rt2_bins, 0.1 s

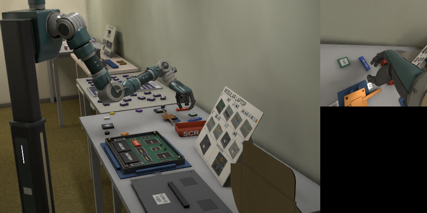R 444 -529 74, 0 -5 -100, 0 -100 5, 36, tips 15 21 124, 23 72 126, 6 72 125, -10 40 66, -21 39 59. Base. Camera -1528 -1382 704, 86 43 -28, 44 -90 -4

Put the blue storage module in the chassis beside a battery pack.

0 132 124 126 131 129 109 160 128 128 128 128 128 128 128 128 128 128 128 128 128 128 128 128 128 128
